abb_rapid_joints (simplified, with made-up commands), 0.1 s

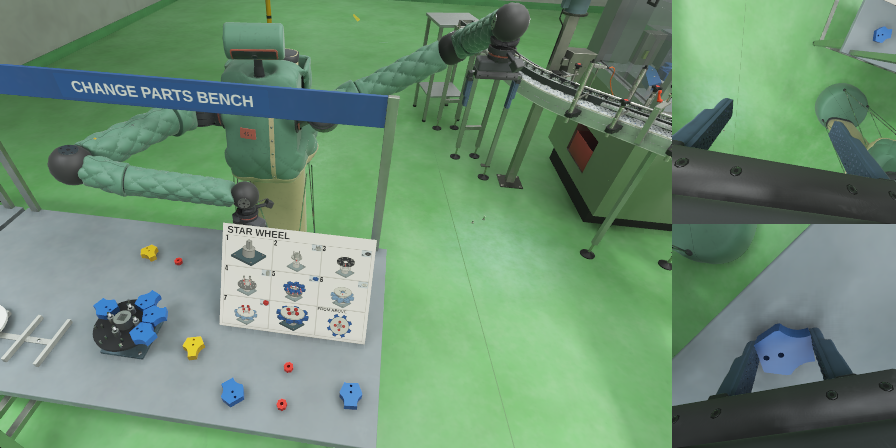R joints 95 27 -103 125 -93 78 -51, 541 38 19, 0 0 -100, 52 86 0, 57. L joints 35 119 -11 98 119 -112 2, 418 738 514, 0 0 -100, 0 -100 0, 110. Torso joints 583. Base. Camera 1503 354 970, -75 -2 -66, -5 100 3
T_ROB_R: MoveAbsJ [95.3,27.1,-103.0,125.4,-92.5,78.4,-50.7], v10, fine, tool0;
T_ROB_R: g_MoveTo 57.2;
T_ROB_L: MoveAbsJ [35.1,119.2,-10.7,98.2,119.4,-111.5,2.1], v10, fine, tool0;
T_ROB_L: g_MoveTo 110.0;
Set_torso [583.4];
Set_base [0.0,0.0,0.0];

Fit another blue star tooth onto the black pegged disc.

T_ROB_R: MoveAbsJ [95.5,27.1,-102.7,125.4,-92.0,78.6,-50.8], v20, fine, tool0;
T_ROB_R: g_MoveTo 47.3;
